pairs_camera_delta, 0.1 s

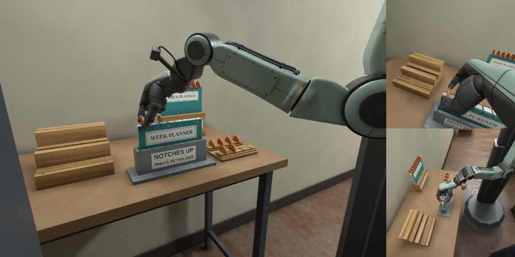R -143 -25 608, -42 89 16, -45 -36 82, 18, tips 21 30 148, 20 81 149, 8 54 76, -13 51 68. Base. Camera 1112, -1 -96 -27

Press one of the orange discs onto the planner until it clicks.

position x=+0 y=+9 z=+2 rotation rx=-0.1 ry=+0.1 rz=-0.4 grip=-15 thumb thumb_x=+1 thumb_y=+24 thumb_z=-7 index index_x=+4 index_y=-24 index_z=-7 middle middle_x=+0 middle_y=+0 middle_z=-1 ring ring_x=-1 ring_y=+0 ring_z=+0 | base forward=+0 left=+0 turn_left=+0.0
